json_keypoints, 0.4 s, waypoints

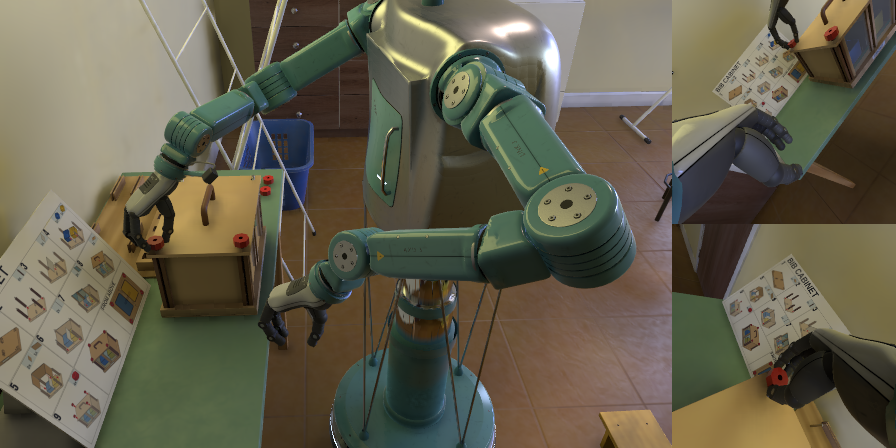R 586 4 933, 2 2 -100, 93 38 2, 23, tips 15 26 124, 24 65 125, 6 63 126. L 351 320 934, 0 1 -100, -91 42 1, 34, tips 15 -22 124, 24 -71 125, 6 -71 126. Base. Camera 420 961 1597, -17 -80 -57, -98 21 -1
{"right": {"points": [583.7, 1.9, 1053.2, 566.2, -4.0, 932.7, 605.9, 12.1, 933.8], "thumb": [15.3, 26.4, 124.3], "index": [24.4, 64.9, 125.4], "middle": [5.7, 63.4, 125.7]}, "left": {"points": [351.9, 319.4, 1053.5, 327.1, 331.4, 933.7, 375.7, 308.8, 933.3], "thumb": [15.2, -22.4, 124.1], "index": [23.9, -71.0, 125.3], "middle": [6.2, -71.0, 125.6]}, "base": [0.0, 0.0, 0.000]}

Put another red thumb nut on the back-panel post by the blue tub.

{"right": {"points": [584.7, 1.4, 1053.1, 573.1, 8.4, 933.0, 600.1, 0.1, 933.2], "thumb": [16.9, 40.4, 120.8], "index": [22.4, 56.9, 122.9], "middle": [6.4, 57.3, 123.1]}, "left": {"points": [351.9, 319.4, 1053.5, 327.3, 331.3, 933.7, 375.5, 308.9, 933.3], "thumb": [15.4, -22.5, 124.1], "index": [23.9, -70.3, 125.6]}, "base": [0.0, -0.2, 0.000]}
